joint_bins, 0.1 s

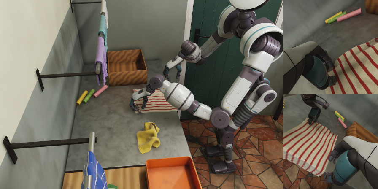R joints 39 29 -34 140 14 -109 47, 498 -99 913, -7 1 -100, 100 -1 -7, 41, tips 22 27 153, 30 88 154, 6 88 154. L joints 50 19 -30 99 11 -82 32, 769 109 820, 0 0 -100, -100 0 0, 29, tips 22 -34 153, 30 -84 154, 6 -83 154. Torso joints 482. Base. Camera 867 1406 1913, -7 -79 -60, -100 9 -1

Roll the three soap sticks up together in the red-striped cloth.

124 126 130 126 128 128 126 87 128 128 128 128 128 128 128 128 128 123 128 127 123 128 133 128 69 128 128 128 128 128 128 128 128 128 135 128 128 128
